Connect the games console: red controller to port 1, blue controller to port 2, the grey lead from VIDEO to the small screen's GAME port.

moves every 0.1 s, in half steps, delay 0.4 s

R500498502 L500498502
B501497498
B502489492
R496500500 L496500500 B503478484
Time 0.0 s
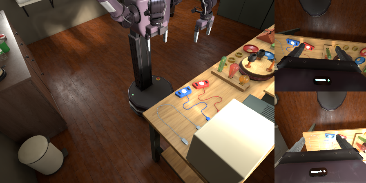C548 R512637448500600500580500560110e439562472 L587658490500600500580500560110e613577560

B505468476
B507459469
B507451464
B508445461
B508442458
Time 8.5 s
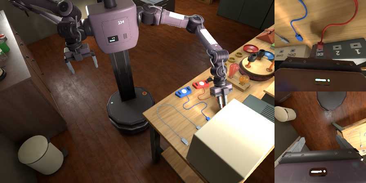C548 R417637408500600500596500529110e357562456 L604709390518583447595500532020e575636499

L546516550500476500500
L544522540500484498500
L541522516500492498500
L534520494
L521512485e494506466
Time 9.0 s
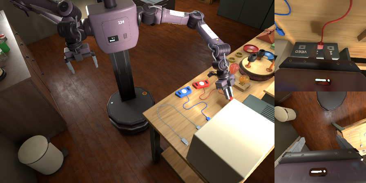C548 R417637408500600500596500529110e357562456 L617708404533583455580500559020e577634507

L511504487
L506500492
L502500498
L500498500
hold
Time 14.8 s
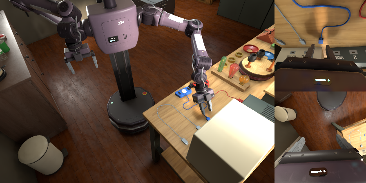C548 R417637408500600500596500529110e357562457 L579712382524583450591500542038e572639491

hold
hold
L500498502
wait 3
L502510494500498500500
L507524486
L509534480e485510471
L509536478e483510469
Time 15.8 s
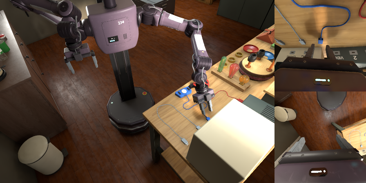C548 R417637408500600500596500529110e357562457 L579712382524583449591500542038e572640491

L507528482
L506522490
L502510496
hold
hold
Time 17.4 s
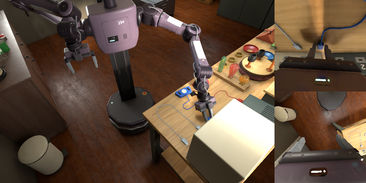C548 R417637408500600500596500529110e357562457 L582722376524583450590500544022e567643484

L502458504
L513440513500496500500
L527436527500488500500
L548450544500482500500
L567472559500480500500
L575492567500478500500e518484539
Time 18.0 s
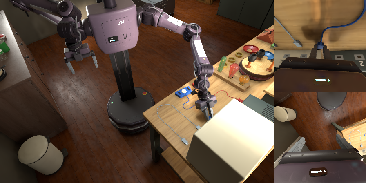C548 R417637408500600500596500529110e357562457 L582718376524583450590500544019e568642485

L577504566500478500500
L573514559500484500500
L564524547500490500500
L551524520500494500500
L538520496
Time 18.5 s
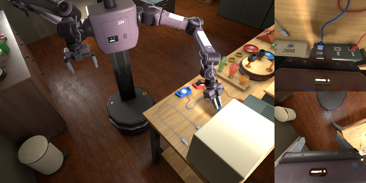C548 R417637408500600500596500529110e357562457 L597708389532583455581500558019e574637495

L523512485
L513506485
L506502492
L504500498
hold
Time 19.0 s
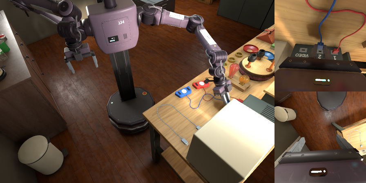C548 R417637409500600500596500529110e357562457 L613714397536583458576500565019e574637499

hold
L498496500
hold
hold
L500496498
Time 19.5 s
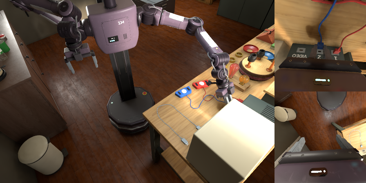C548 R417637409500600500596500529110e357562457 L616715395536583458576500565019e573638496

L504496496
L504494494
L504494494
L504496492
L504496492
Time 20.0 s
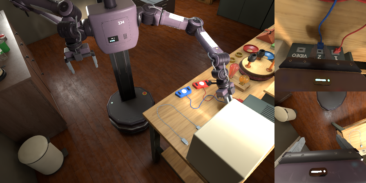C548 R417637408500600500596500529110e357562457 L617715394536583458576500565019e573638495

L506496494
L506496494
L504498494
L504498494
L506498494
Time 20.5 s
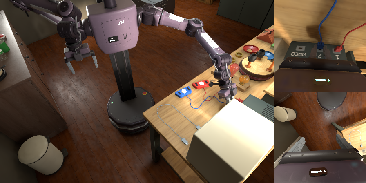C548 R417637408500600500596500529110e357562457 L618715392536583458576500565019e572638492

L508498490
L507498488498500498500
L509498488
L509498488
L509498488
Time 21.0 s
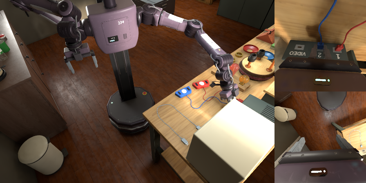C548 R417637409500600500596500529110e357562457 L620715390536584458576500565019e571639489

hold
hold
hold
L500498498
L496496504
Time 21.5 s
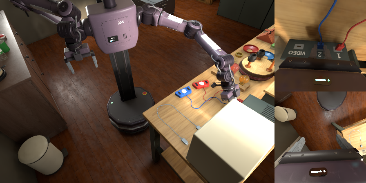C548 R417637409500600500596500529110e357562456 L621715389536584459576500565019e570639486

L494496504
hold
hold
hold
L494496502500500500519
hold
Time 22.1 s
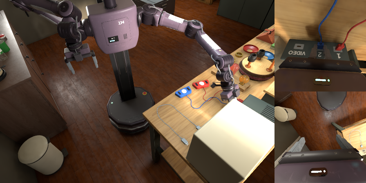C548 R418637408500600500596500529110e357562456 L621715389536583458576500565019e571639488

hold
hold
L494496504
hold
L496496504
L490484508
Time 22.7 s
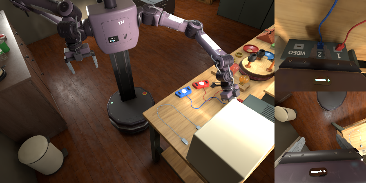C548 R417637408500600500596500529110e357562457 L621715389537583458575500566019e571639488

L481468515
L461454516
L438452511500502500500e511482522
L418464496500504500500e504486504
L407480478500504500500
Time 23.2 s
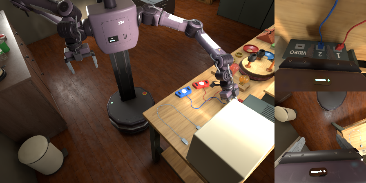C548 R417637408500600500596500529110e357562457 L620713390536583458576500565038e572638490

L402492467500504500500
L402500463500506500500
L404500464500506500500
L402500467500504500500
L402500467500504500500e476506449
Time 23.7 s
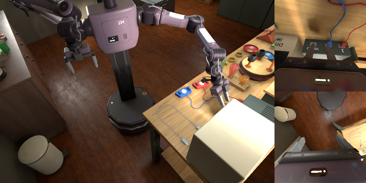C548 R417637409500600500596500529110e357562457 L602704390536583457577500564038e574635495

L404502464500504500500
L412508460500504500500
L426518461
L456526466
L483530475
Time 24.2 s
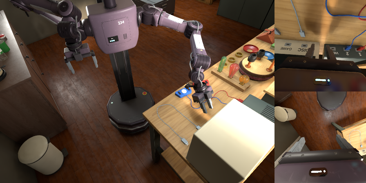C548 R417637408500600500596500529110e357562457 L576704379534583455580500560038e569638484

L499522486
L504512494
hold
hold
hold
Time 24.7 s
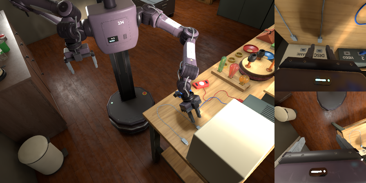C548 R417637408500600500596500529110e357562457 L560710369533583455581500559038e561642472

L504510496
L509526488500498500500
L513534483500496500500
L515534481
L513530485
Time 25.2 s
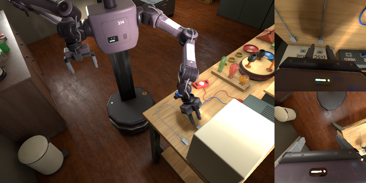C548 R417637408500600500596500529110e357562457 L561712368533583455581500559038e560643472

L510520490
L504508496
hold
hold
L500498504500500500461
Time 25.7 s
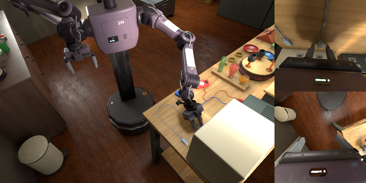C548 R417637408500600500596500529110e357562457 L564721363534583456580500560038e556646468

hold
hold
hold
hold
hold
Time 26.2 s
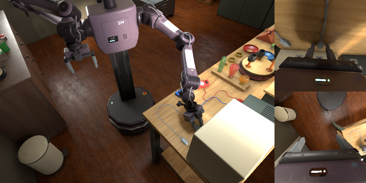C548 R417637408500600500596500529110e357562457 L565722362534583456580500560038e555646467

hold
hold
L498480502
L500460502e506480498
L504440504500498500500e510470498
L511430512
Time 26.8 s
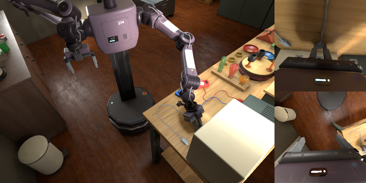C548 R417637408500600500596500529110e357562457 L565722362534583456580500560019e555646467

L531434529500496500500
L552448544500496500500
L567470555500496500500
L573492561500496500500
L575510561500496500500
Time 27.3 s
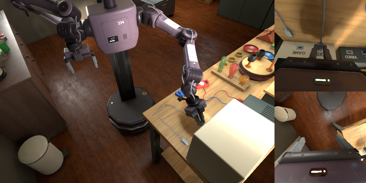C548 R417637408500600500596500529110e357562457 L567709364534583456579500561019e558641468

L571520557500496500500
L564532549500496500500
L556538535e509504524
L545534512e500502502
L536524492
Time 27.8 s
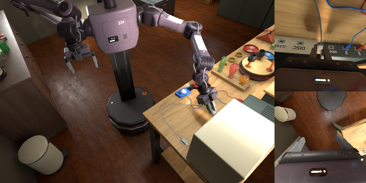C548 R417637408500600500596500529110e357562457 L586705379536583457577500564019e568638483

L521514485
L511506487
L506500492
L504498496
hold
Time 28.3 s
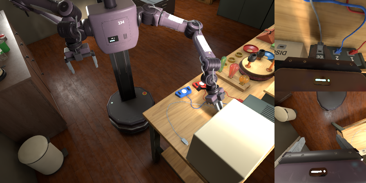C548 R417637408500600500596500529110e357562457 L599714384536583458576500565019e570639488

hold
L498498502
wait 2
L500496498
L504496496
L506496494
L506494494
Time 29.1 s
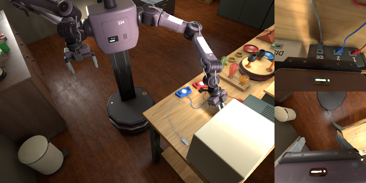C548 R417637408500600500596500529110e357562457 L601715382536583458576500565019e569640485

L506494494
L506496494
L504498494
L504498494
L506498494
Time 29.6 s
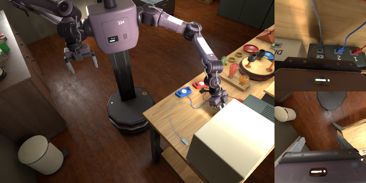C548 R417637408500600500596500529110e357562457 L602715380536583458576500565019e568640483

L506498494
L506498494
L508498492
L510498490
L509498488
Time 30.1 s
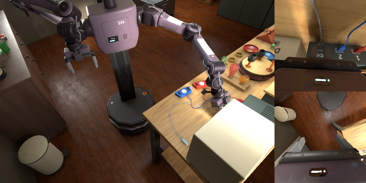C548 R417637408500600500596500529110e357562457 L604715378536583458576500565019e567640480

L509498488
L509498488
hold
hold
L500498500
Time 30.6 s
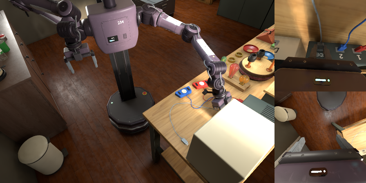C548 R417637409500600500596500529110e357562456 L605714377536584459576500565019e565640477

L496498504
L494498504
hold
hold
hold
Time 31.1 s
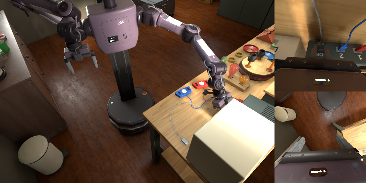C548 R417637408500600500596500529110e357562456 L606715376537583458576500565019e565640477

L496498504500500500519
hold
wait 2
L496496504
hold
L496494502
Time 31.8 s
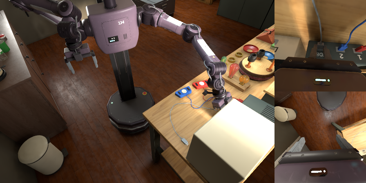C548 R417637408500600500596500529110e357562457 L606715376537583457576500565019e566640479

L490484508
L481468517
L463456526500502500500
L445454529500504500500
L425468526500508500500e513490523
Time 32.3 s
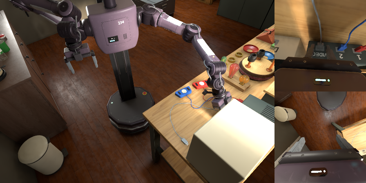C548 R417637408500600500596500529110e357562457 L605714377537583458576500565038e566640479

L411486516500510500500e507494512
L412498510500508500500
L422504508500508502500
L440504505
L458502504
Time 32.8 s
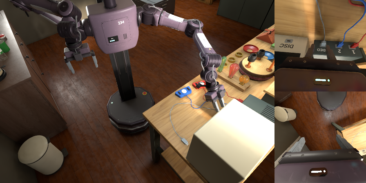C548 R417637409500600500596500529110e357562457 L593705382535583456578500563038e571637488

L476500503
hold
hold
hold
B501497500
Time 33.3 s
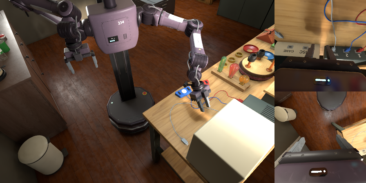C548 R417637408500600500596500529110e357562457 L575705384532583454581501558038e571638488

B505487500
B510474500
L492496496502500498500 B514462499
B517452499
B520446499
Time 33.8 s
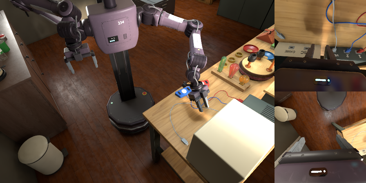C548 R417637408500600500596500529110e357562456 L574706383532583454581501558038e571638488

L498498502 B521445500
B519447500
B517452500
B514461499
B510472499
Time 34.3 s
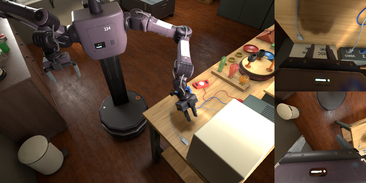C548 R395637392500600500596500528110e337563442 L552705367533583455581500558038e552638473

B506485500
hold
hold
hold
hold
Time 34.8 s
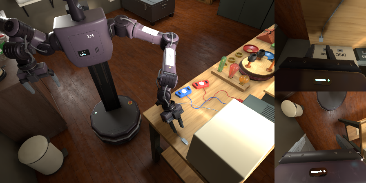C548 R375637378500600500596500528110e317562428 L532705353533583455581499558038e531638458

hold
hold
hold
hold
hold
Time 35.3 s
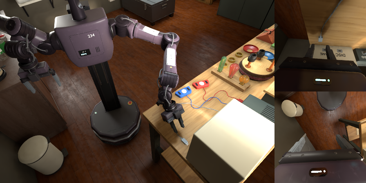C548 R377637379500600500596500528110e316562427 L534706353532583455581500558038e531638457

L506512496
L511526487
R498500500 L517540481
L521546477
L521546479
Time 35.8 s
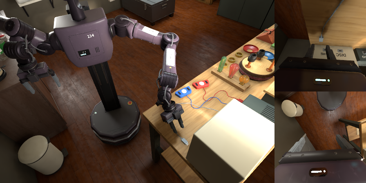C548 R377637378500600500596500528110e316562427 L534706353532583455581500558038e530638457

L519540479
L513532483
L508522490
L504508496
L500500500
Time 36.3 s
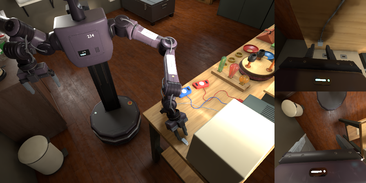C548 R377637378500600500596500528110e316562427 L539718347532583455581500558038e527642453

hold
L498498502498498500461
hold
L498498502500500500500
L498496502
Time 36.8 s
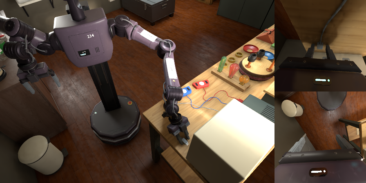C548 R376637378500600500596500528110e316562427 L541722344532583455581500558038e525644450

hold
hold
hold
hold
L498480502
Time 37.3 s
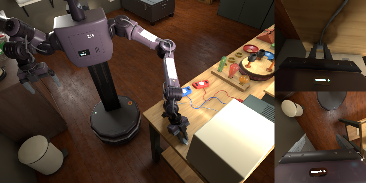C548 R376637378500600500596500528110e316562427 L541722345533583455581500559020e525645450

L498460502
L500438504500498500500e508474498
L504434510
L515462523500496500500
L528502535
L531522517500498500500
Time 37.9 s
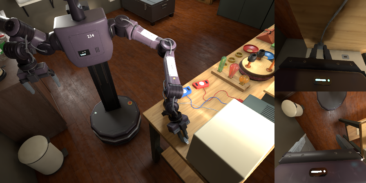C548 R377637378500600500596500528110e316562427 L541717345533583455581500559019e526643451

L530524493
L519518485
L511508487
L506502492
L502500496
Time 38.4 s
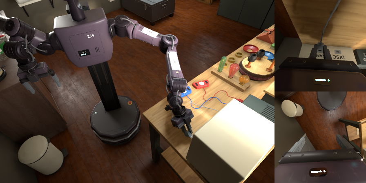C548 R377637378500600500596500528110e316562427 L547713349534583455579500561019e529640455

hold
hold
hold
L500496498
L502496496
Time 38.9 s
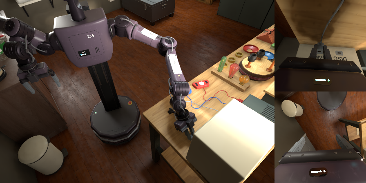C548 R376637378500600500596500528110e316562427 L550715346534583456579500561019e527641451

L504494494
L504494492
L504494492
L506496494
L506498492
L504498492
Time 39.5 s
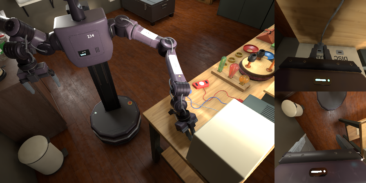C548 R377637378500600500596500528110e316562427 L551715344534583456579500561019e526641450

L504498494
L506498496
L506498494
L506498492
L508498490
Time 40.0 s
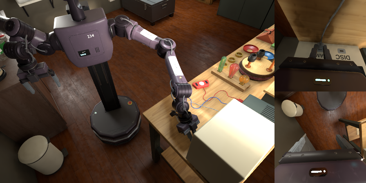C548 R377637378500600500596500528110e316562427 L553715342534583455579500561019e525641447

L511498485
L511498485
hold
L508498492
hold
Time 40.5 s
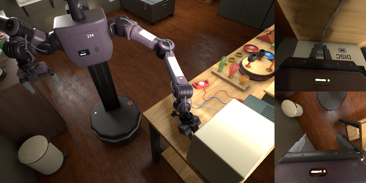C548 R376637378500600500596500528110e316562427 L554715341533584456579500561019e523641445

hold
hold
L502498498
L496498504
L496498506
hold
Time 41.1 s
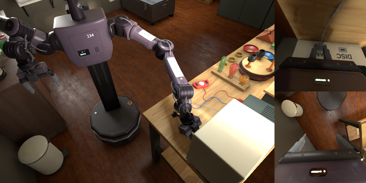C548 R376637378500600500596500528110e317562426 L554715340533584457579500561019e522641443

hold
hold
L496496504500500500519
hold
hold
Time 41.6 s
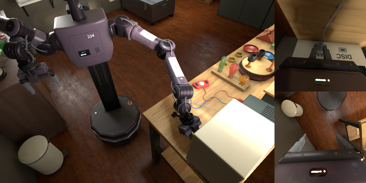C548 R377637378500600500596500528110e316562427 L554715340534583455579500561019e523641445

hold
hold
hold
L498498504
L492486508
L489472517
